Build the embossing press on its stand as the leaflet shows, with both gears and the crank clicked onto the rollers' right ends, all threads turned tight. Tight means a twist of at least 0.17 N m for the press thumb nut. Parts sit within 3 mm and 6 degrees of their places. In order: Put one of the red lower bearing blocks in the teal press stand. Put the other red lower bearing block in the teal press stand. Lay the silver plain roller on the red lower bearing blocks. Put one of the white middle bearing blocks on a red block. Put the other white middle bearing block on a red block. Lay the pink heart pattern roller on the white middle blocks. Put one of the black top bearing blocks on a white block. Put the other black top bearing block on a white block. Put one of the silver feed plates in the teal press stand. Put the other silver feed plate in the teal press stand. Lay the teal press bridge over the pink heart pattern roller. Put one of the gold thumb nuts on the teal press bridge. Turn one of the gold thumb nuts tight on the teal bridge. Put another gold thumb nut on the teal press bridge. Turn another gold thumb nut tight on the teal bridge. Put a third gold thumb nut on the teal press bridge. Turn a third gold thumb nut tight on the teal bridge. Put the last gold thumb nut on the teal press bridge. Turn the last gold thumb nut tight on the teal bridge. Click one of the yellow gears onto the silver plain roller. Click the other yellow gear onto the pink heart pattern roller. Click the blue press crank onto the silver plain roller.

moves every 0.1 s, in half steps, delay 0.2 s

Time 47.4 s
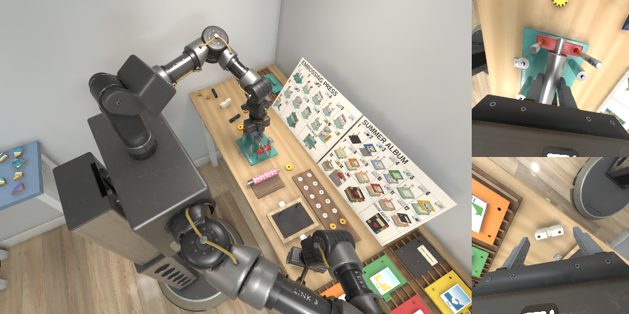C557 R553739287500600500404500529086e566643235 L519738430500600500590500544029e477636461

hold
hold
hold
R503508503 L500488500
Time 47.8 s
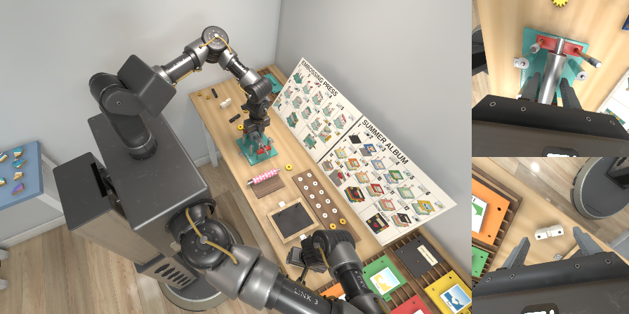C557 R553739287500600500404500528086e566643235 L519738430500600500590500544040e477636461

R505520507 L500470500
R509534514500498500500 L500446500
R513544519 L497428503
R511546515500498500500 L494428513
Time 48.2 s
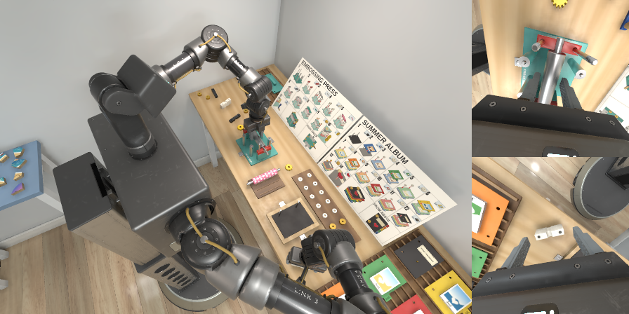C557 R553742288500600500404500528086e567645237 L519734430500600500590500544040e476632461

R506542505 L485438529500500500540
R500530500 L467454562502496501540e449462535
R498518499500500500460 L453468591500492500540e426470549
R499506502501500498460 L443484612500488500540e412482556
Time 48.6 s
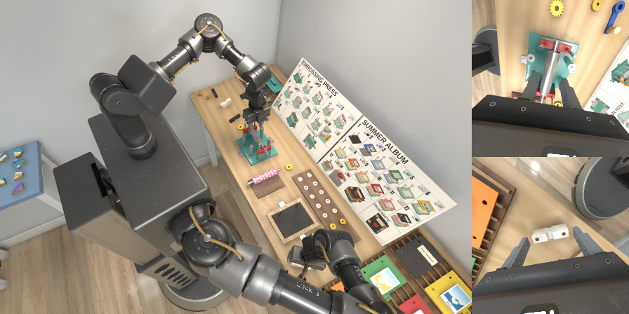C557 R555751290499600500404499527086e568650240 L517720434500600500590500544040e469623466

R499502502498500499460 L438494621500486500529
L438502621500484500500
R500500500500500500460 L439510622500484500500
R500500500500500500490 L440516618502486501500
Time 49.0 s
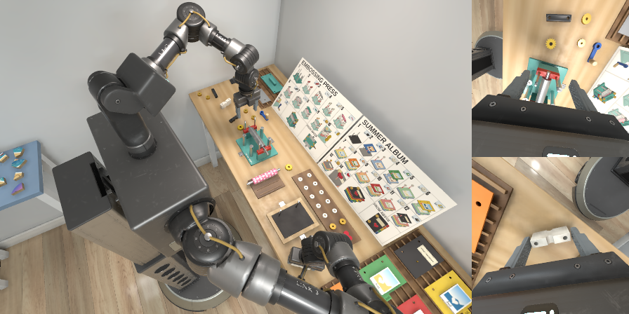C557 R555752291500600500404500527069e568650241 L505717457500600500586500552086e451622476

R500500500500500500490 L440520618502486501500e434512525
R500500500500500500490 L442528616500486500500e443518520
L444536616500486500500e450532518
L447546607502486501500e457546516
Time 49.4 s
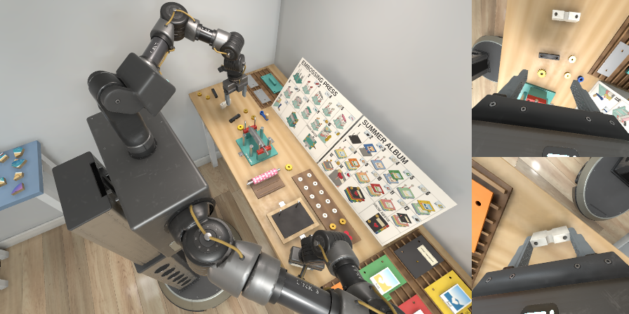C557 R555752291500600500404500527069e568650241 L491722484500600499579500561086e437625482

L451552593503488500500e477544509
L464558569503490500500
L476556546
L490544523500498500500
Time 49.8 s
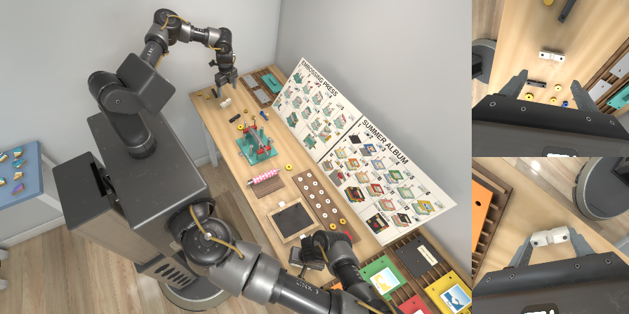C557 R555752291500600500404500527069e568650241 L482731502500600500574500567086e431633484

L498528509
L500514503
hold
hold
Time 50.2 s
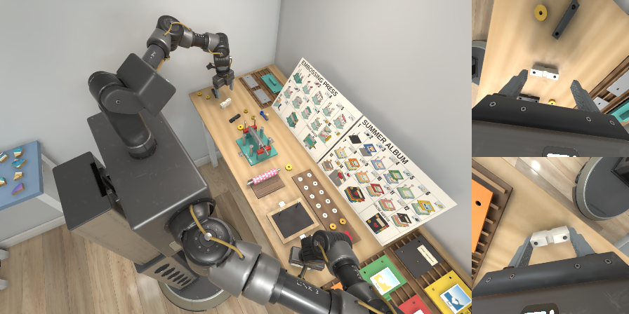C557 R555752291500600500404500527069e568650241 L480739506500600499573501568086e432638484

hold
hold
R500486500
R499468502
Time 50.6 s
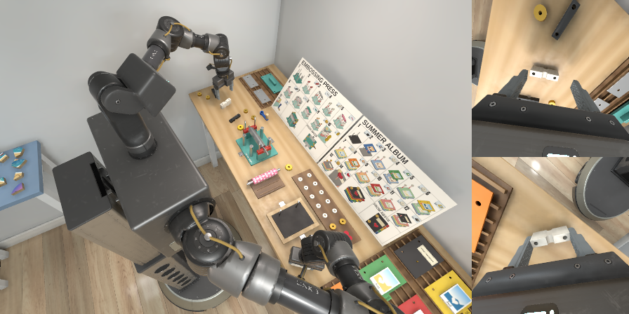C557 R555752291500600500404500527069e568650241 L480739506500600500573500569086e432638484

R497442513500498500500
R494420532500494500500
R486408562500488500500e528446562
R481408589500482500500e540436601 Le500498500
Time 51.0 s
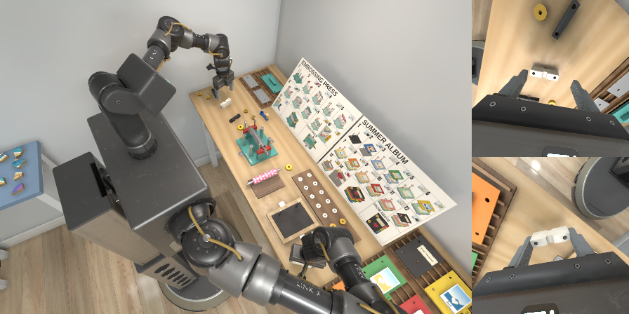C557 R554742293500600500403500526069e569645242 L480739506500600500573500569086e432638484

R477418609499478502500
R473432620499476502500e530434648
R472442624500476500500e517430655
R471450625500476500500e505438647
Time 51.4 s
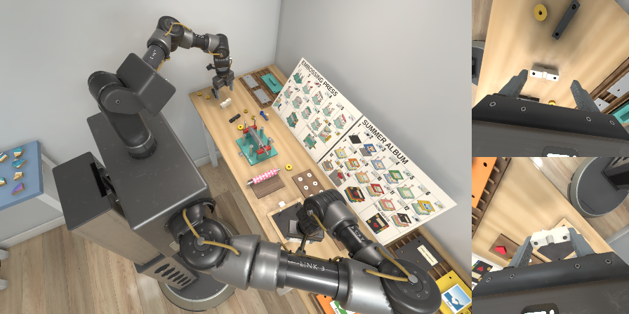C557 R550725314500600500401500512069e576632266 L480739506500600500573500569086e432638484

R471458625502476501500e492456634
R469462630502476501500e481466635
R471466631500476500500e474470631
R471470631500476500500e467474620
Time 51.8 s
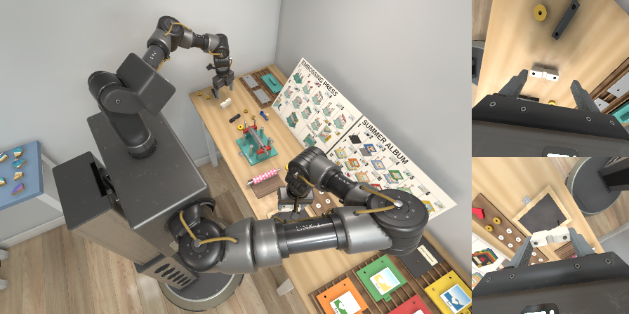C557 R544716340500600500400500494069e575621295 L480739506500600500573500569086e432638484

R470474633502476501500
R470476633503476500500
R471478631501476498500
R471482631501476498500
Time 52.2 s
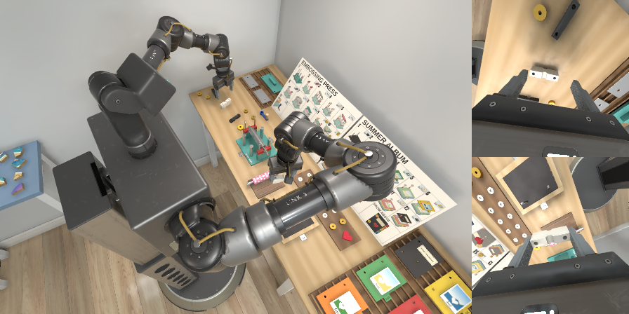C557 R538710367499600499403499477069e567617320 L480739506500600500573500569086e432638484

R468486634502478501500e429492606
R471490631503478500500e422492599
R473494622501482498500
R476500604501488498500
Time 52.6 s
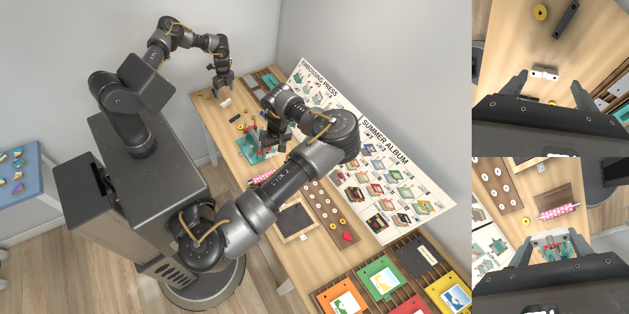C557 R531707394499600499408499462069e552615342 L480739506500600500573500569086e432638484

R483506581
R490514555
R498518527
R501518508
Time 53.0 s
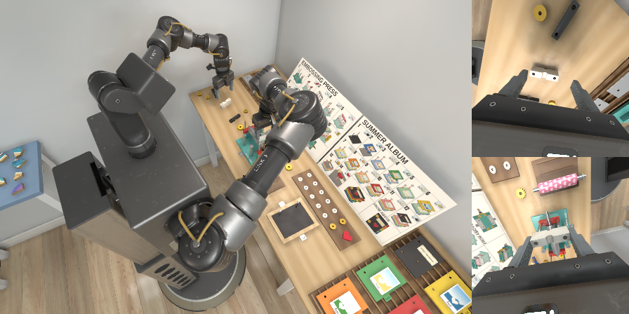C557 R527708412500600499410499457069e539618355 L480739507500600500573500569086e432638484

R501514498
R500510497500498500500
R501504498
hold
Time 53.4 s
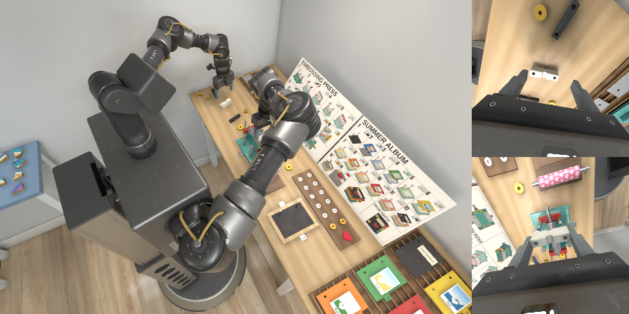C557 R527711413500600500410500456069e538621356 L480739506500600500573500569086e432638484

hold
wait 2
R501504498
R501512496
R502524494500502500500
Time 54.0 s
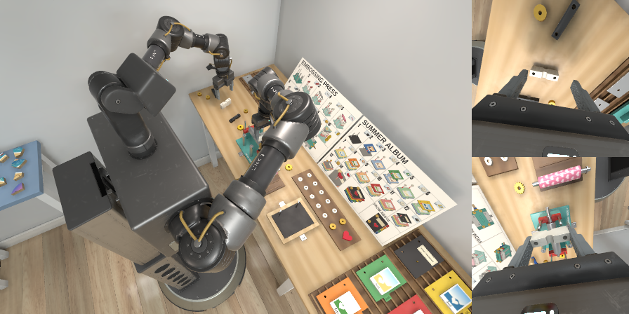C557 R527711413500600500410500456069e538621356 L480739506500600500573500569086e432638484

R502532494
R503534497
R501528498
R500520500
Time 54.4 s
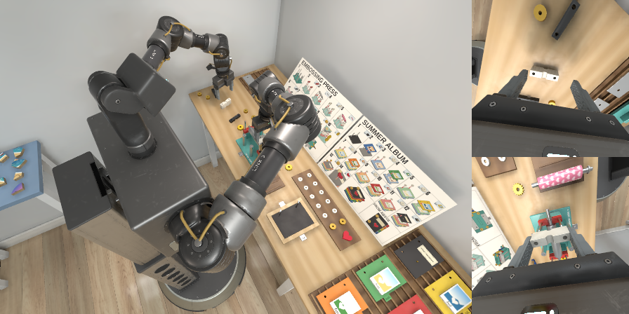C557 R528717412500600500410500457069e539625357 L480739506500600500573500569086e432638484

R498512499
hold
hold
hold
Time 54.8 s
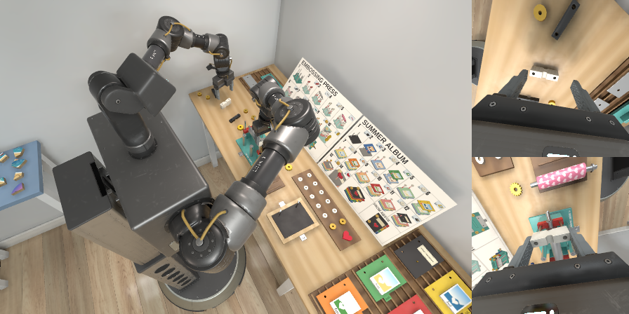C557 R528721412500600500410500457069e539627357 L480739506500600500573500569086e432638484

R500512500
R499528502
R499546502
R500554500e496530507
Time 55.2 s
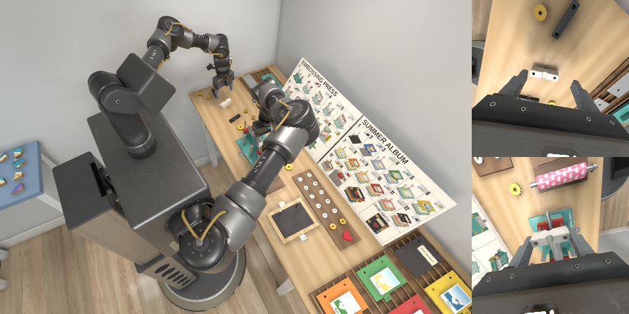C557 R527723412500600500410500457069e539629357 L480739506500600500573500569086e432638484

R500544500e495526506
R500528500
hold
hold
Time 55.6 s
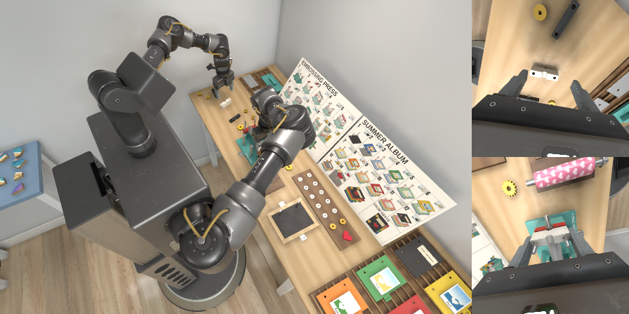C557 R527732412500600499410500457069e538635359 L480739506500600500573500569086e432638484

hold
hold
R500502500500500500511
hold
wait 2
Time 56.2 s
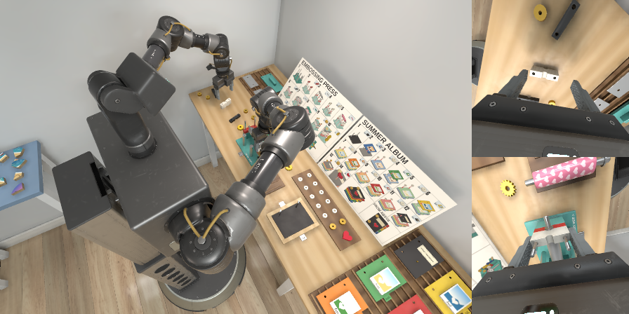C557 R527732412500600500410500457073e538635359 L480739506500600500573500569086e432638484

hold
hold
R500484500 L500508494
R501466498 L501520490
R507438495 L503534479
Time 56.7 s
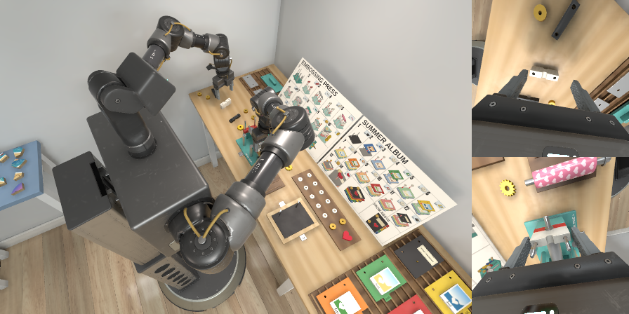C557 R527732412500600500410500457080e538635359 L480739506500600500573500569086e432638484

R515416486500500500460 L504542471
R539410465 L501546477
R565416440e558430434 L501544490
R589434419e569436414 L500532497
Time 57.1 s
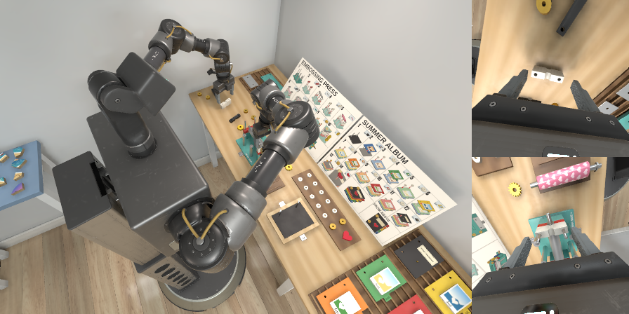C557 R529719411500600500410500457080e543624354 L480746502500600500573500569086e433643484

R599452411 L501520498500500500460
R601468408 L501508498500500500460
R601478408 L500502500501500498460
R600488409
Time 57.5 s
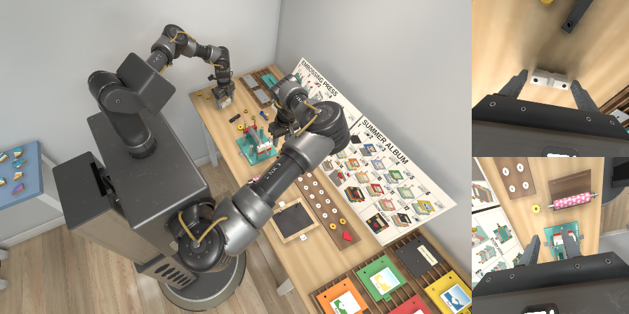C557 R550706393500600500410500457040e557614335 L480753501500600500573501568085e434646483

R594494412 L500498500500500500460
R580502426e531492431 L500498500500500500490
R563508443 L500500500500500500490
R540510463 L500500500500500500490
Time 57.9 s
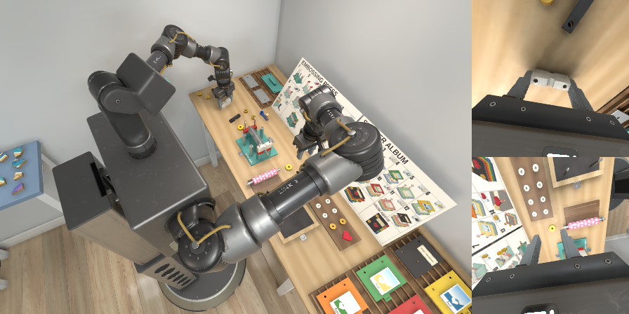C557 R567704377500600500410500457040e566612318 L480753502500600500573500569069e434646483

R523510480
R511506491
hold
hold
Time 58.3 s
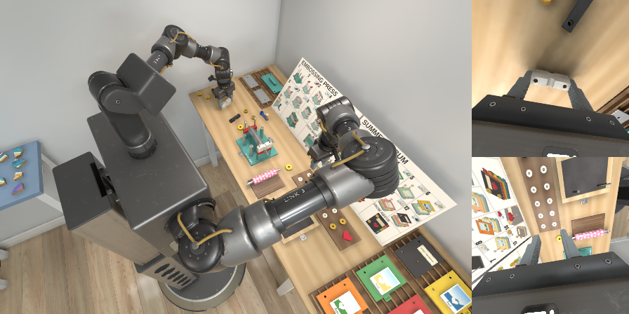C557 R575706370500600500410500457040e568613313 L480753502500600500573500568069e434646483

hold
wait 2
L498484499
L500466497
R498500499 L505434491500502500500
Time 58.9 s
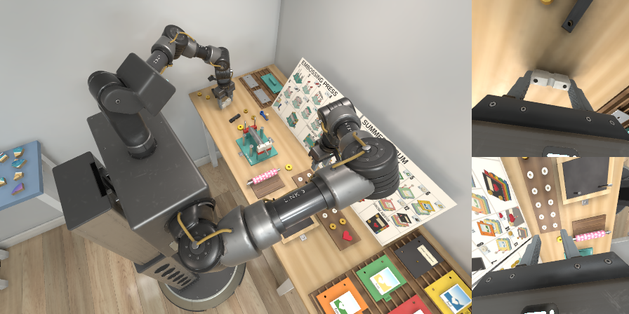C557 R575706370500600500410500457040e568613313 L480752502500600500573500568069e434645483

L510408479500506500500
L524390457500510500500e492430501
L536388434499514502500e507428495
L546396413499516502500e522436490
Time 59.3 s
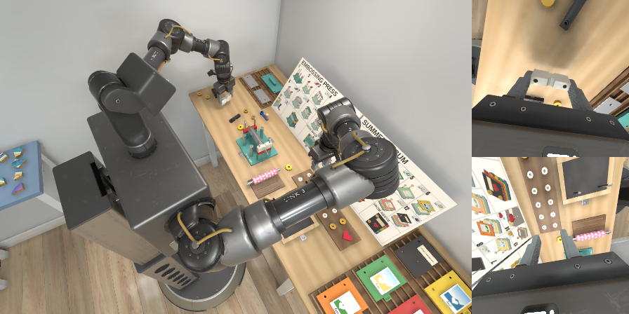C557 R575706370500600500410500457040e568613313 L482735498501600500575499566069e430635484

L554412401499518502500e533448486
L560428391499518502500e555454479
L563440385499518502500
L565450382500516500500
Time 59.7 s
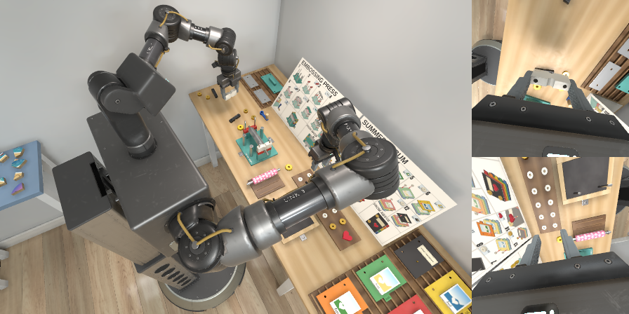C557 R575706370500600500410500457040e568613313 L492718481500600500582499558069e437624482

L564460381500516500500
L561472386500514500500e585466454
L554484398497512500500e577462451
R500500500 L541500425
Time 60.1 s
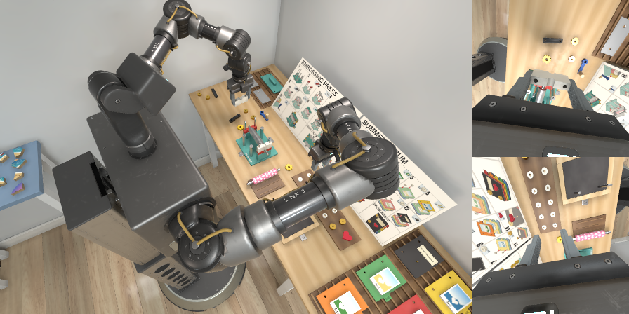C557 R575706370500600500410500457040e568613313 L506708455500600501588500547069e453617474

L526512449498504499500
L514518475
L504518493
L500514500
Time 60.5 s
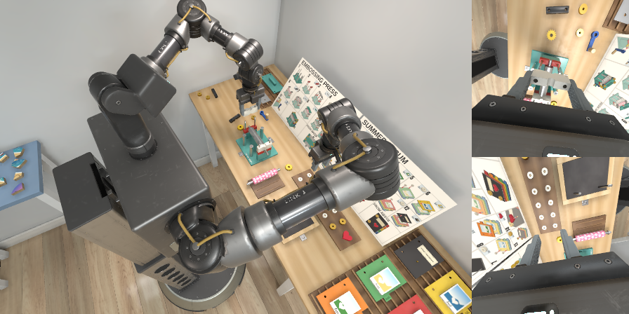C557 R575706370500600500410500457040e568613313 L513709443500600500590500544069e463616468

L500508500
L500504500
hold
hold
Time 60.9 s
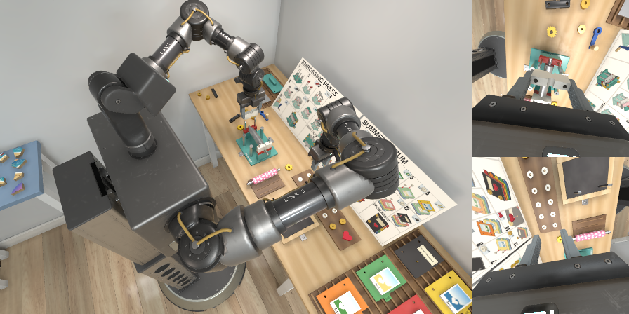C557 R575706370500600500410500457040e568613313 L513711443500600500590500544069e463617469

hold
hold
hold
L499506502
L496512502
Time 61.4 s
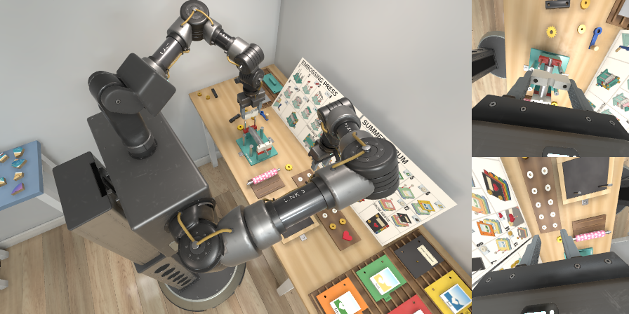C557 R575706370500600500410500457040e568613313 L513712443500600500590500544069e463617469

L495524503
L496532502
L497534503
L500528500
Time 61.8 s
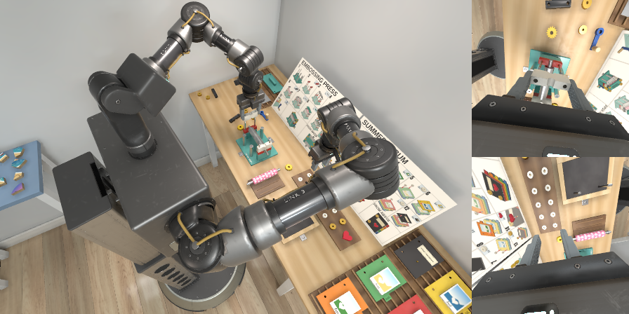C557 R575706370500600500410500457040e568613313 L512717443500600500590500544069e463620469

L500520500
L500512500
hold
hold
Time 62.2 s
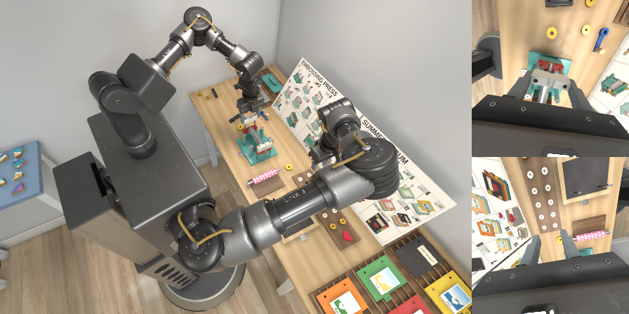C557 R575706370500600500410500457040e568613313 L512721443500600500590500544069e464624470

L498500499
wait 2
L500512500
L499528502
L499546502e510524498
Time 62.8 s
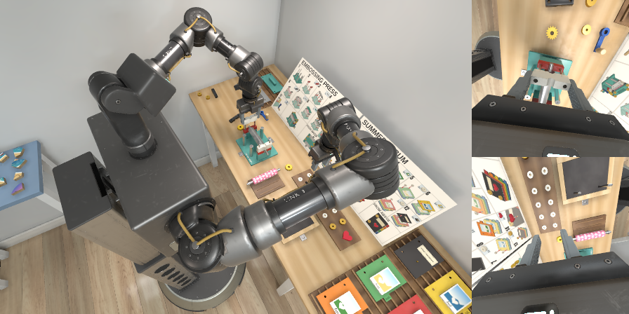C557 R575706370500600500410500457040e568613313 L512722443500600500590500544069e464624470

L499552502
L499544502502498501500
L499530502
L499514502
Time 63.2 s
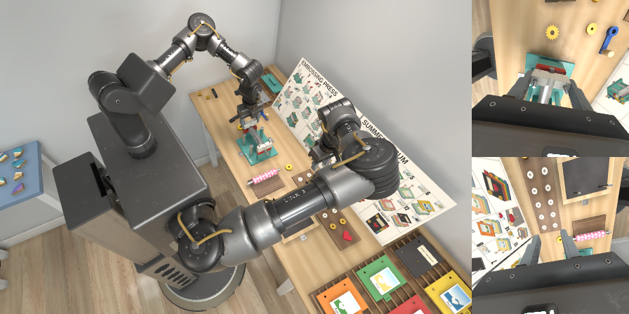C557 R575706370500600500410500457040e568613313 L512732443500600500590500544069e466630469

L499504502500500500500
hold
hold
L499502502500500500511
hold
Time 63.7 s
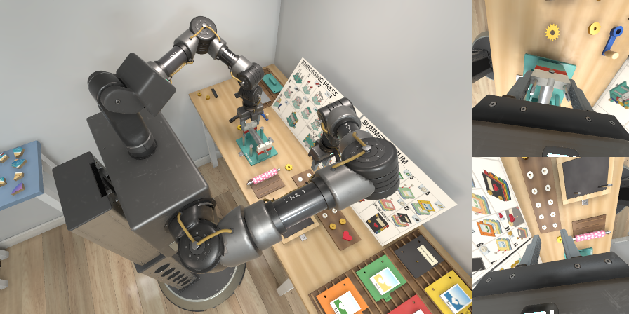C557 R575706370500600500410500457040e568613313 L512733443500600500590500544069e467631469

hold
hold
hold
hold
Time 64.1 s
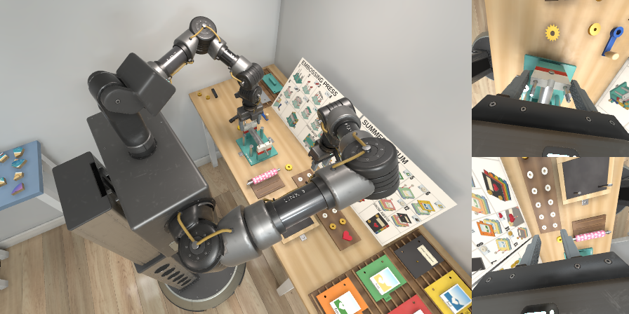C557 R575706370500600500410500457040e568613314 L512733444500600500590500544080e466632469

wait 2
L500486500
L500472500
L496456502
L488450508
L468448525500506500500
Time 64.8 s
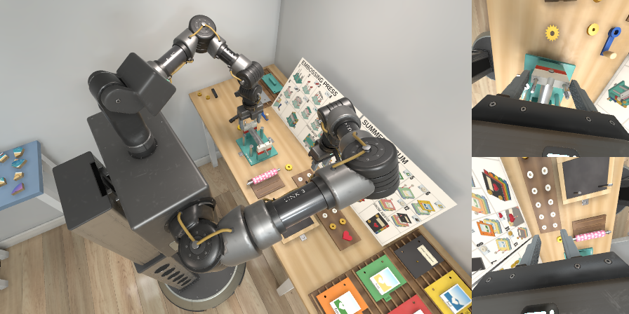C557 R575706370500600500410500457040e568613314 L512728444500600500590500544080e465628470

L447446539500514500466
L432438539500526500500
L428432522500536500500e425444522
L445432484500544500500
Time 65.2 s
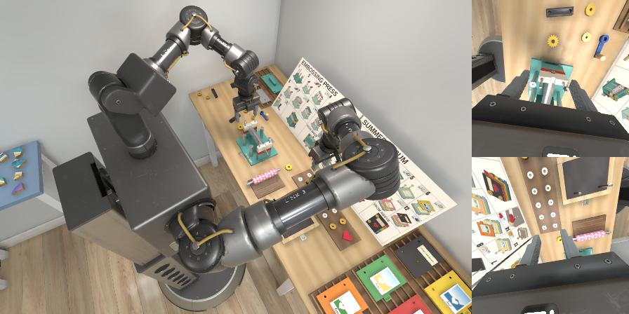C557 R575706370500600500410500457040e568613313 L504718449500600500592500538069e453620475

L469442444500546503500
L500462405500550503500
L524478383500554503500
L540496378499556502500
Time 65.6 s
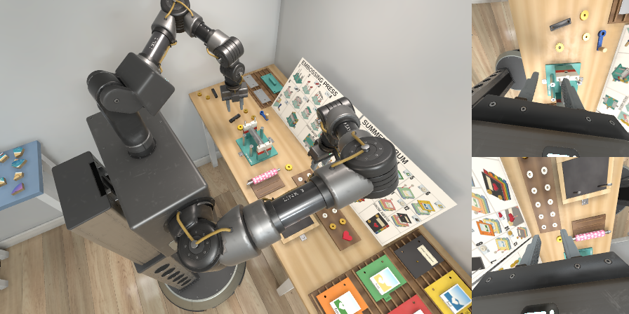C557 R575706370500600500410500457040e568613314 L495705441500600500600500504046e450611474

L547508382500556500500e603492430
L553520384498556499500e605504422
L556528387500556500500e604512413
L562538392500556500500e597526412
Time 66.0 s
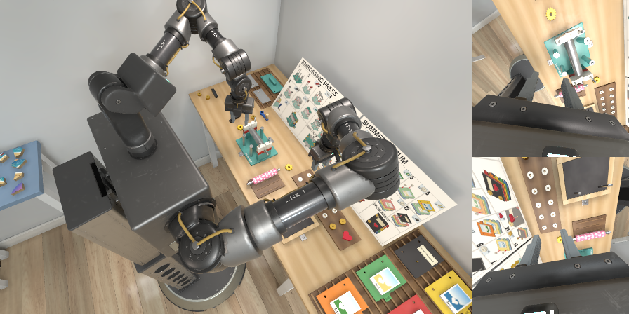C557 R575706370500600500410500457040e568613314 L503705420500600501595500469046e471609460

L565546398500558500500e590534409
L567558407498556499500e578544414
L568568419498554499500e569552414
L564578439498550499500e557560422
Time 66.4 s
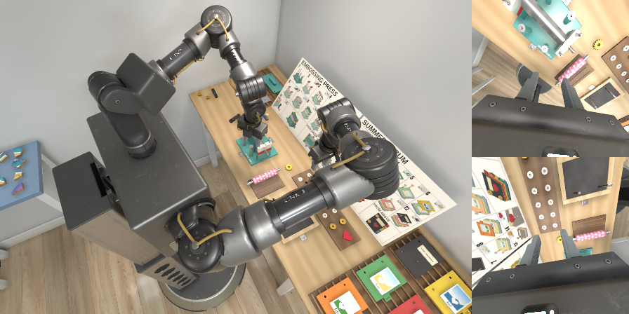C557 R575706370500600500410500457040e568613314 L516714398499600501575501434046e490616441

L561582457498544499500
L550578479498530499500
L538566496501516498500
L523548504501506498500
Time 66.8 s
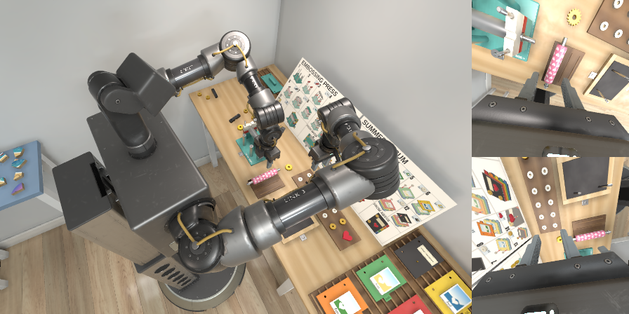C557 R575706370500600500410500457040e568613314 L529730386499600500548500412046e500628427

L513530506
L506512505
hold
hold
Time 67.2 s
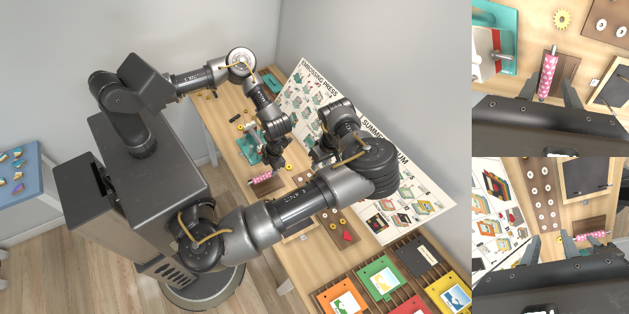C557 R575706370500600500410500457040e568613314 L533738386500600500544500410046e502634425

L500500500
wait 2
L496510499
L489520498
L478534494
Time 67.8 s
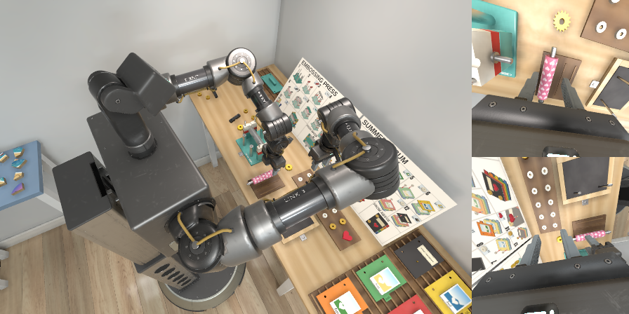C557 R575706370500600500410500457040e568613314 L533739386500600500544500410046e502634425

L471542494500502500500
L476546495
L490544499
L498534499
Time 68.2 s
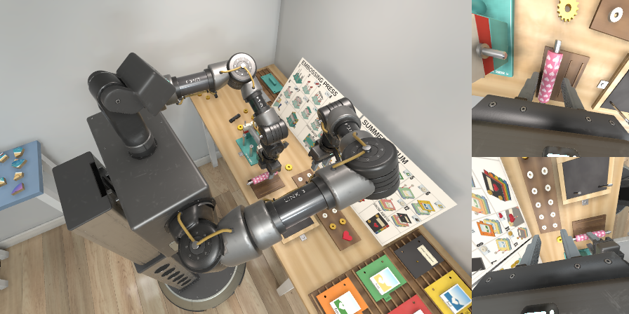C557 R575706370500600500410500457040e568613314 L529747385500600500544500410046e502640425

L501522498
hold
L500502500
hold
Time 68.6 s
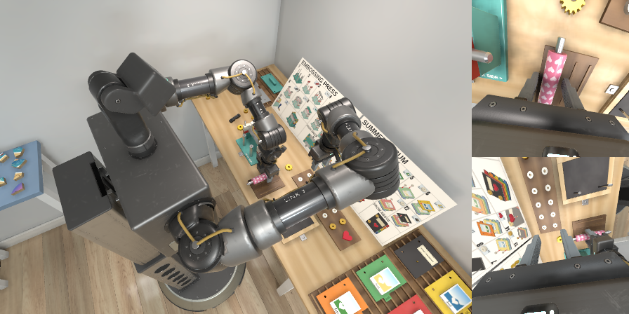C557 R575706370500600500410500457040e568613314 L529752385500600500544500410046e502645424

L499500502500500500460
L500500500500500500460
L500500500500500500460
L500498500500500500463
hold
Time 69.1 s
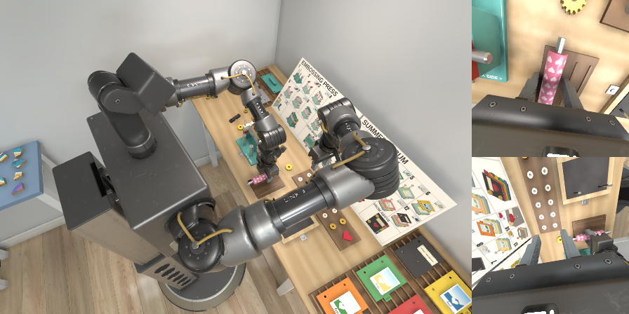C557 R575706370500600500410500457040e568613314 L529752385500600500544500410031e502645424

hold
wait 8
L499482502
L500464500500498500500
L505432504498490499500
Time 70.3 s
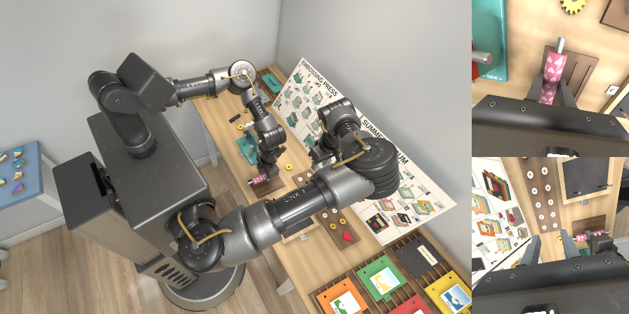C557 R575706370500600500410500457040e568613314 L528752385500600500544500410029e502644425

L511406509500480500500
L529390525500456500500
L541392538500436500500
L551402555500424500500
